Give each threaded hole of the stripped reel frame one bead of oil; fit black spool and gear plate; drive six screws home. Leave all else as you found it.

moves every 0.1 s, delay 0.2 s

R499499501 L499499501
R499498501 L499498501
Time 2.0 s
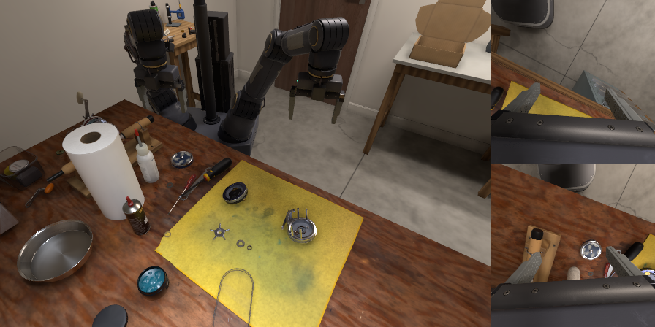C544 R439615426500600500598500481110e409589491 L547616413500600500598500481110e528589483

R499495501e500495500 L499494501e500495499
R499489501e499489500 L499488501e500489500
R499484502e499483500 L499483502e500483500
R499480501e500481500 L499480502e500481500
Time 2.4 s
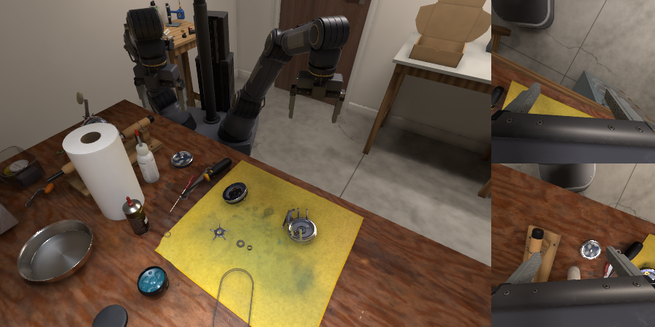C544 R439613426500600500598500481110e409588491 L547614413500600500598500481110e528588482

R499475501e502480498 L499475501e500480498
R499472501e505479500 L500471501e499480495
R499473501e504478501 L500473501e499479496
R500476502e500478500 L499477501e500478499
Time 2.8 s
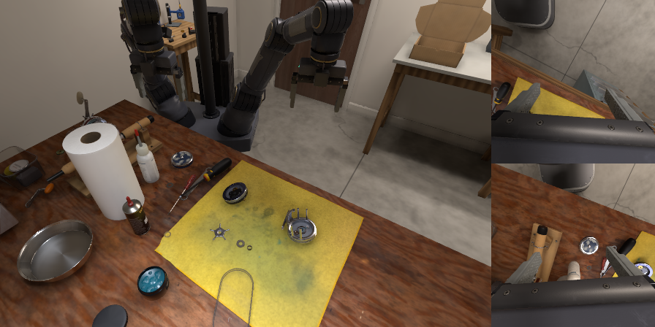C544 R439604426500600500598500481110e410580490 L547604413500600500598500481110e529580482

R500477502e500478500 L499477501e500478500
R499477501e500478500 L499476502e500478500
R499477501e499479499 L499477502e500478500
R499477501e499478499 L499477501e500478500
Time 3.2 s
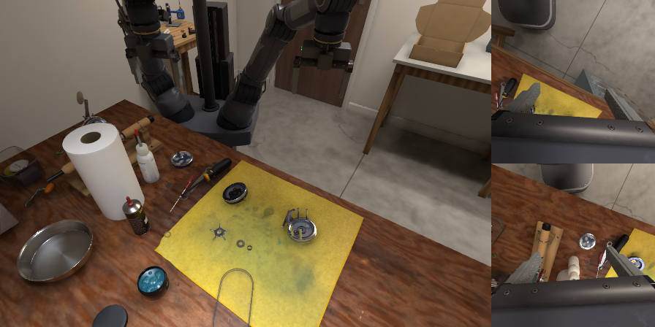C544 R439593426500600500598500481110e411570491 L547594413500600500598500481110e528570481

R499475501e501478500 L499475501e499478498
R499476501e501478500 L499476501e499479498
R499476502e499478499 L499476501e500478499
R499477502e500478500 L499476502e500478499
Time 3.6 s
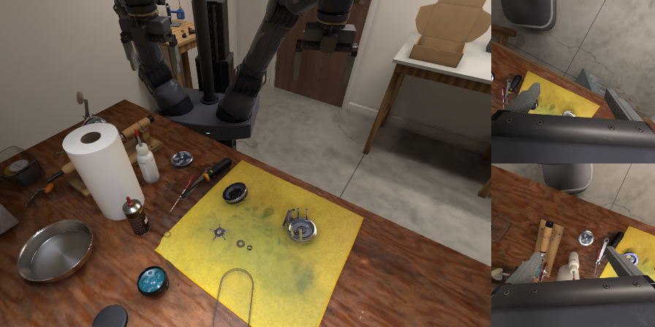C544 R439583426500600500598500481110e411560491 L547584413500600500598500481110e528560481

R499477501e499479499 L499477502e500478500
R500477501e499479498 L499477502e500478500
R499477501e500478499 L499476501e500478499
R499476501e500478500 L499476501e499478499
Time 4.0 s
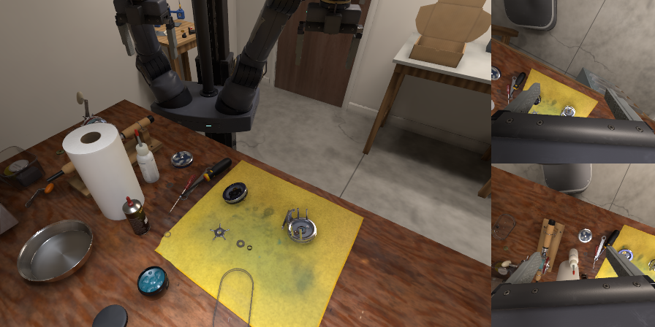C544 R439573426500600500598500481110e410550491 L547574413500600500598500481110e528550482

R499476502e500478500 L499476501e499478499
R499478502e499479499 L499478502e500478500
R499481502e497479499 L499481502e500478502
R499486501e496481500 L499486502e501480503
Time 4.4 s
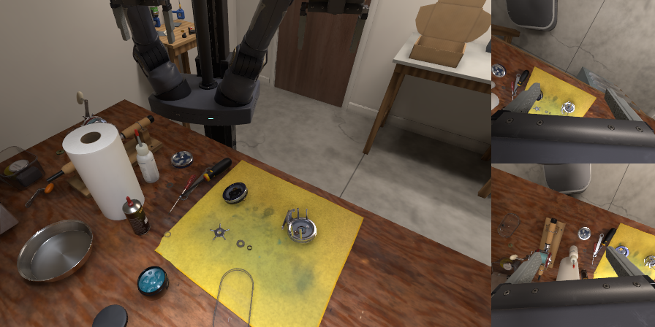C544 R439564426500600500598500481110e410541491 L547564413500600500598500481110e528541482

R499491501e498488500 L499491501e501488501
Re500497499 Le500497499
hold
hold
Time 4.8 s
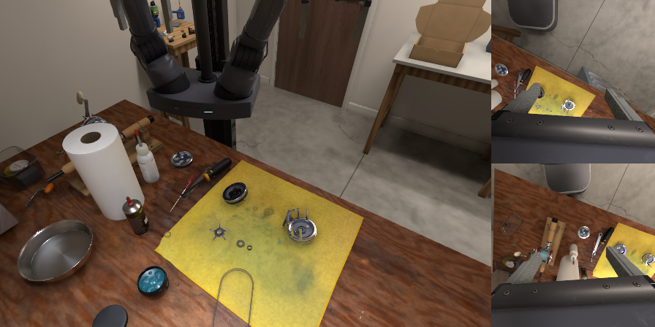C544 R439559426500600500598500481110e409532491 L547560413500600500598500481110e529532483

hold
R484502511496501501487 L483503511495498500481
R469507519493502502473 L467508519489497500463
R460507527491503503500 L458509528486496500500
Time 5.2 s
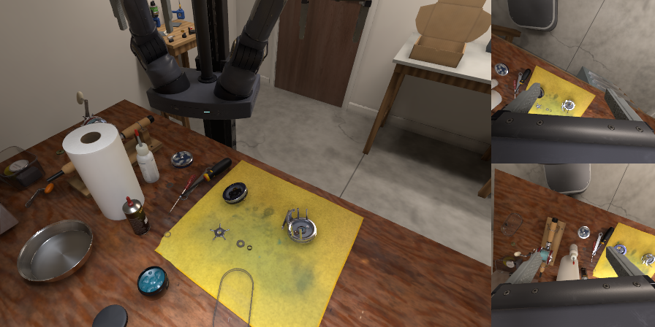C544 R439559426500600500598500481110e409533491 L547560413500600499598500482110e529533483

R459509527490503503460 L457511527486496501460
R460510525490503503500 L458513524486496502460
R457510525490504503475 L456513524486495502460
R458509526490504503500 L455512526486495502467
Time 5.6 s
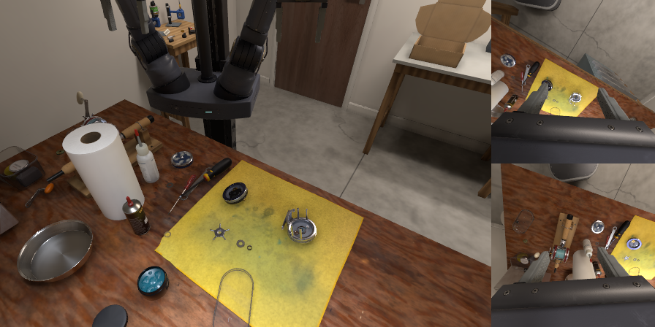C544 R422563437495599486597501477074e394525510 L530565424500598480599497488076e529527508

R459509526490503503487 L456512526486496502462
R458509526490503503500 L456512527485496503500
R458509526491503503486 L457512526486496503500
R458509526491503503500 L470508519490498502500
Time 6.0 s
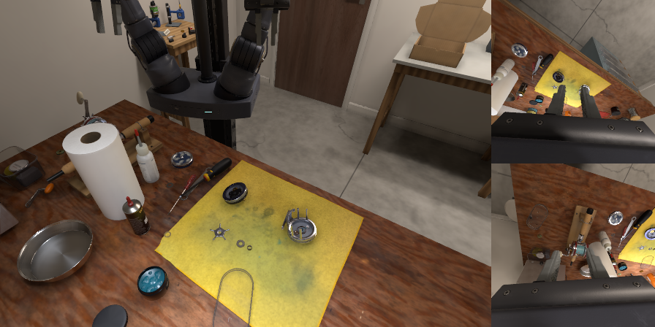C544 R404567447490595472596502472043e378525530 L511571434500591459600498495018e532530530

R460509525490504503487 L488503508
R460509525490504503500
R460508524490503502500
R472506517493502501500e483522529
